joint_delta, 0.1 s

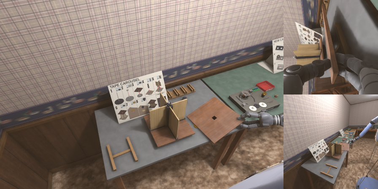R joints 57 72 -115 101 22 28 -123, 627 -333 79, 46 84 -30, -15 -26 -95, 5, tips 0 -9 170, 15 15 175, -15 21 174. Torso joints 814. Base. Camera 31 353 1017, 73 -6 -68, -16 -98 -8

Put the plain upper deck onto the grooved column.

R462490508474611561535495t500512496i500485495m500493499 T499
